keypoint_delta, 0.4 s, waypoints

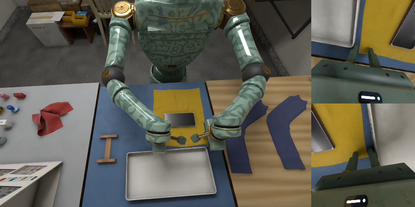R -2 640 130, 0 100 2, 3 2 -100, 32. L 207 631 138, 0 100 -1, -4 1 100, 32. Base. Camera 1453, -2 89 45, 100 2 0

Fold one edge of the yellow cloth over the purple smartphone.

R500505500 L501508500499500500500500500 B500500500
